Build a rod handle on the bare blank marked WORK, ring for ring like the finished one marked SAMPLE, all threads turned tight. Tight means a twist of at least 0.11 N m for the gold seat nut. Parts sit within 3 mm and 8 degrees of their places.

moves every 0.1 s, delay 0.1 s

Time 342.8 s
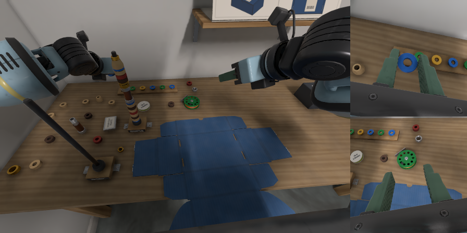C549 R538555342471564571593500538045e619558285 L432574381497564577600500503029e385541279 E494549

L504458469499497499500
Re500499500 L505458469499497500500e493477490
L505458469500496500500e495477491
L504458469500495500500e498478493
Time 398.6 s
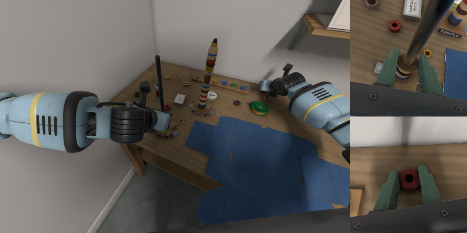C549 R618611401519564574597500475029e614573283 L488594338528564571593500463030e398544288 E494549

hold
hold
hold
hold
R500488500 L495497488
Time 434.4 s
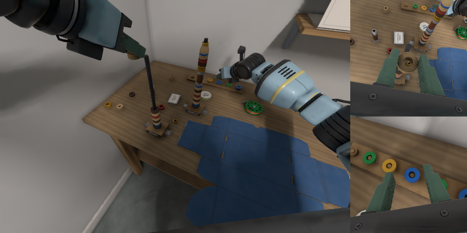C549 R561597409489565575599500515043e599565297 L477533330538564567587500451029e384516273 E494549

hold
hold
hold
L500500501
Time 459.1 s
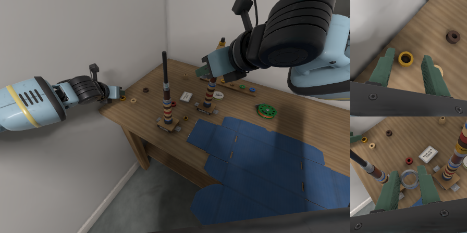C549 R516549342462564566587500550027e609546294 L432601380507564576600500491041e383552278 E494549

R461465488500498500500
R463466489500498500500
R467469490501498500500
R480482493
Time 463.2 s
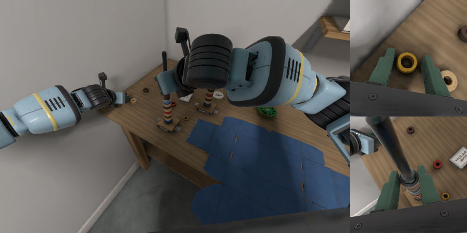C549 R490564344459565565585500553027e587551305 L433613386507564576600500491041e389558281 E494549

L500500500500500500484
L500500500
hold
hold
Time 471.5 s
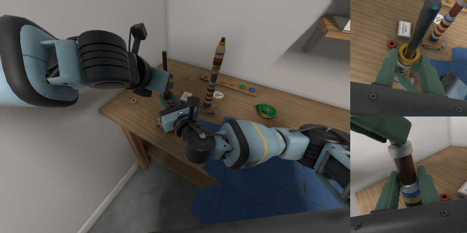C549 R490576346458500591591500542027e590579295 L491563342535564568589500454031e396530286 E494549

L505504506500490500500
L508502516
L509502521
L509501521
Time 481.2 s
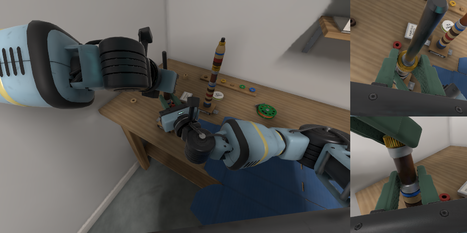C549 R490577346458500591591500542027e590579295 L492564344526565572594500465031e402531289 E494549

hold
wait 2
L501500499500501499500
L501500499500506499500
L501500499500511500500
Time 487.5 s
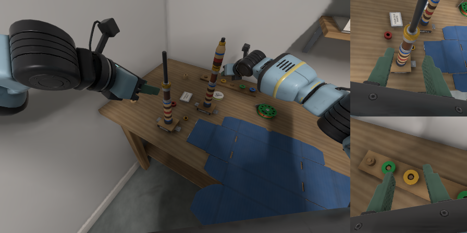C549 R568596414497564577600500504043e597558299 L481559332552564556574500432043e381530275 E494549

R496526512
R498523507
R500513502
hold
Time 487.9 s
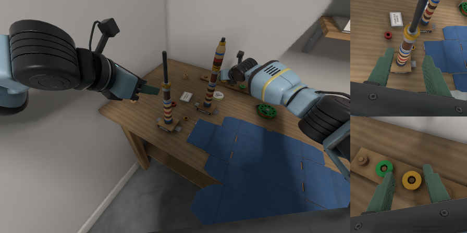C549 R567606418497564577600500504043e589562302 L481559332552564556574500432043e381530275 E494549

R500501500
hold
hold
R500499500500500500483
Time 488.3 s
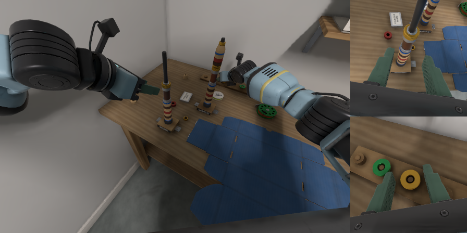C549 R567607418497564577600500504043e589562302 L481559332552564556574500432043e381530275 E494549

hold
R500500500
hold
hold
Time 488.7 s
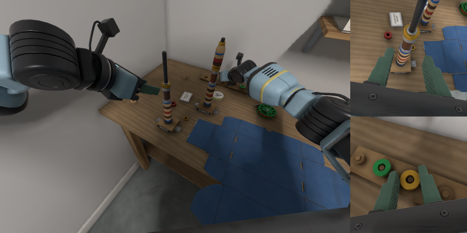C549 R567607418497564577600500504029e589562302 L481559332552564556574500432043e381530275 E494549

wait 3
R499501500
hold
hold
R500496500 L494512518500496500500
R500491500 L487524537500492500500e505509506
R500485500 L484529544499490500500e507512508
R501481497 L484527543500490500500
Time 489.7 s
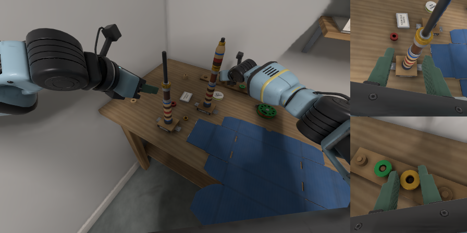C549 R567606418497564577600500504029e589561302 L480562337550564558576500435043e382532277 E494549

R502478484 L486526539500491500500
R502478471 L487524536501491500500
R503481460 L486524537501491500500
R502485453 L485527540500491500500
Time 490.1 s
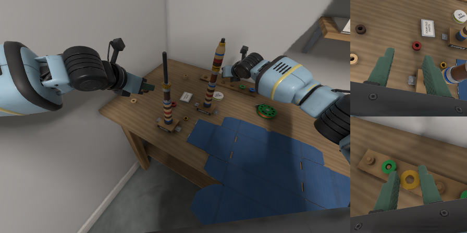C549 R567597412497564577600500504029e599558298 L473575357540565565585500448043e386539280 E494549

R502487449e541492474 L485528543500490500500
R502487448 L485528543501490500500
R499485449 L485527542501490500500
R495483450500499500500 L484527542500490500500
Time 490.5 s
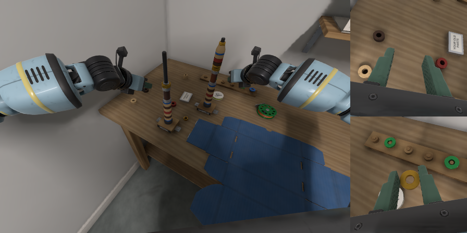C549 R568590390497564577600500504029e617555287 L466587375530565570592500461043e393546285 E494549

R488481454500497500500 L484528543500490500500
R481478458499495500500 L484528543501490500500
R474475464499494500500 L489521531501492501500
R468473470499494500500 L495509514
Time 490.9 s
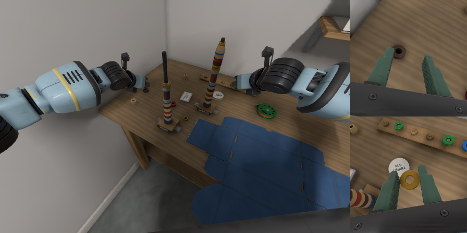C549 R562582370494564577600500508029e625552279 L460599394520565574597499474043e405553291 E494549

R464472475499493501500
R461472479500492500500
R460472482500492500500e485487517
R460472483500492500500e484485517 Le500496501
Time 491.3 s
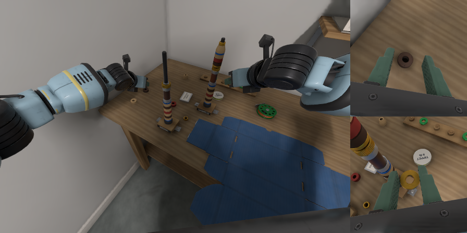C549 R547570359486564575598500519029e623548282 L458601397517564575597500478043e409554292 E494549

R461472483500491500500
R461472482500491500500
R461472482499492500500
R460472483500492500500
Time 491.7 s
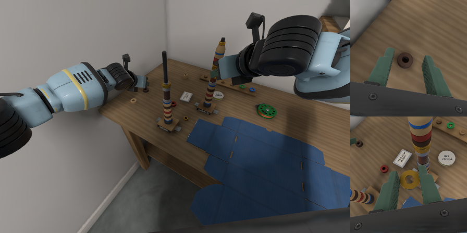C549 R530557351476564573595500531029e615542290 L458601397517564575598500478043e409553292 E494549

R461472483500492500500
R461472482500492501500
R461472482500492501500
R461472483500492500500
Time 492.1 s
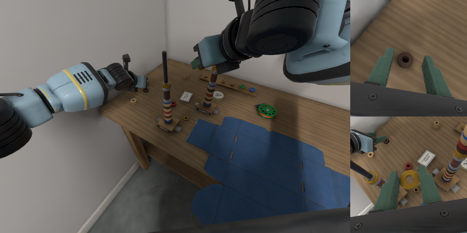C549 R513545343468564570591500542029e603535297 L458601397517564575598500478043e409553292 E494549

R464474484500492500500
R470479487500493500500
R481486491
hold
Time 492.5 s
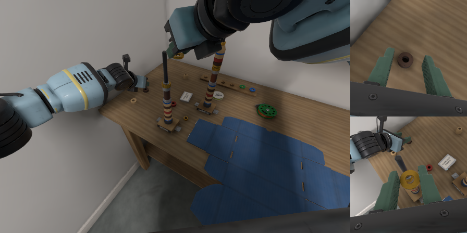C549 R499535337461564566586500551029e591528302 L458601397517564575598500478043e409553292 E494549

hold
hold
R500500500
R498500502e501496499 L500502501
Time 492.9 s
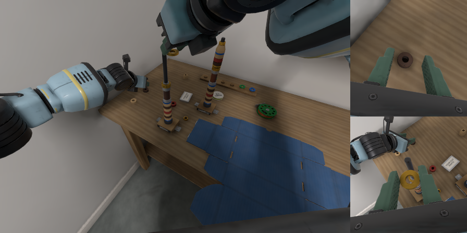C549 R496533335459564565585500553029e589527303 L458601397517564575598500478043e409553292 E494549

R494501510e496498501 L501508505
R490501517 L502514509
R487502520 L503520511
R488502518 L502521510
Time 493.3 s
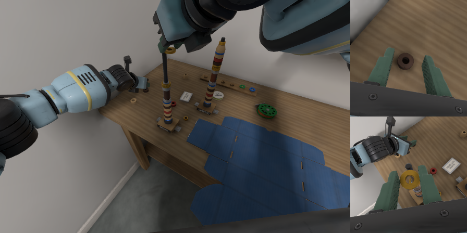C549 R494533338460564565585500553029e587526303 L459603399517564575598500478043e412555293 E494549

R493506510 L501519506
R498512503 L501513503
R500521500
R500530500 L501502500500500500483
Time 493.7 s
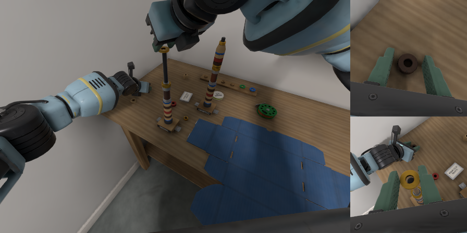C549 R490535344459564565585500553030e584528304 L459612402517564575598500478043e418559294 E494549

R500541500 L499500500
R500544499500499500500
R500538499
R500526499500500500514
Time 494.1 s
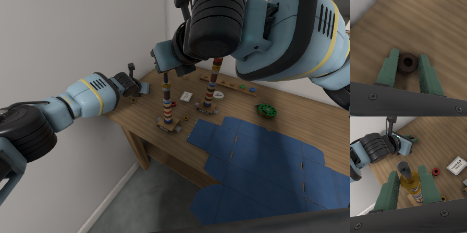C549 R490551344459564565585500553029e587537305 L459612402517564575598500478029e418559293 E494549

R500513499 L500500500500500500496
hold
hold
hold
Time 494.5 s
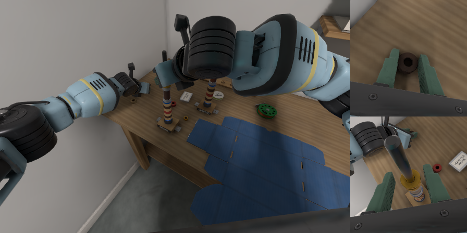C549 R490558344459564565585500553043e587541305 L459612402517564575598500478029e418559294 E494549

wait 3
R500499500
hold
hold
R501500498 L500498500
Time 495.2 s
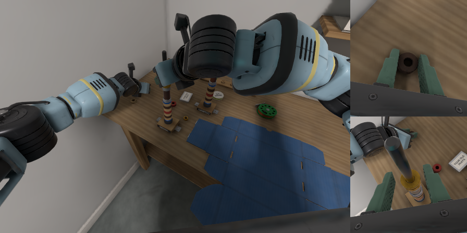C549 R490558344459564565585500553043e587541305 L459612402517564575598500478029e418559294 E494549

R507498489 L500487500
R515495482500499500500 L501474498
R523493487500496500500 L503463491500501500500
R528495499500493500500 L505458483500502500500
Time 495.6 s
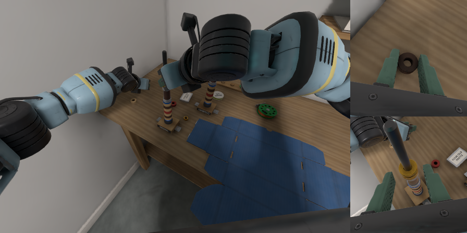C549 R494557339458564565584500554043e591540304 L460605401517564575597500478029e416557294 E494549

R526501518499490500500 L508457476500503500500
R520508533499488500500 L509459472499504500500e474474491
R510518538500490500500 L509460471499504500500e478474492
R500529536500492500500 L509460471499504499500e481476492
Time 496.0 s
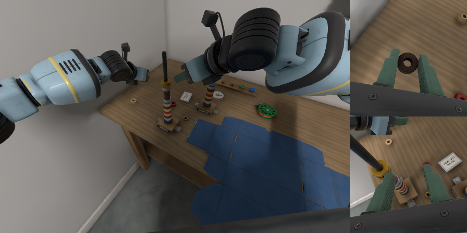C549 R504558348449564557575500566043e603543298 L463587391520564574596501473029e405547291 E494549

R494537530 L509462471499504499500
R493540526 L509459471500504500500
R493544521500502500500 L510460471500503500500
R493544519501503500500 L510460471499503500500
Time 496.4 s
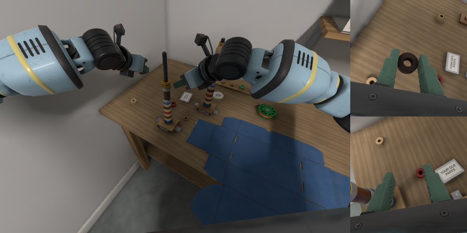C549 R503572360446564554571500570043e601551298 L466572380524564573595500468029e397537287 E494549

R493545518501504500500 L511461470499504500500
R494544516500504500500 L511461469500504500500
R495538513500504500500 L513463468500504500500
R496530510 L515466466499504500500e498477493
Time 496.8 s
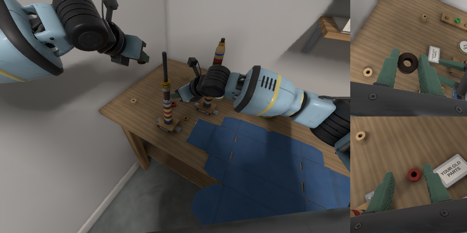C549 R500592368449565557575500566043e596561300 L471554367528564572593500464029e393529284 E494549

R498517506500502500500 L518469465499504500500
R500506502 L520472463500504500500
L522476462500504500500
L523479462500504500500
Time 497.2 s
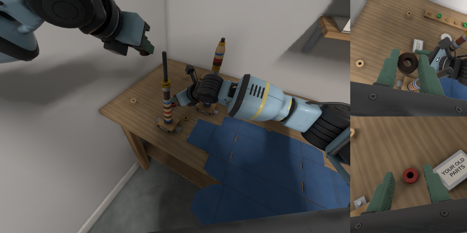C549 R499600371451564559577500564043e593565300 L479539349533564570591500458029e392520281 E494549

L520484467500504500500
L516489474e506487498
L509495486499501500500e505491499
hold
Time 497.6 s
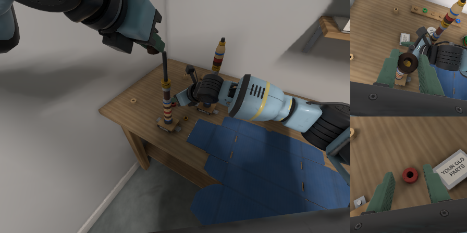C549 R499600371451565559577500564043e593565300 L487532336535564568589500454029e394514280 E494549

L500500501
L500500501
R499501500 L501500502
R496506503 L505501508
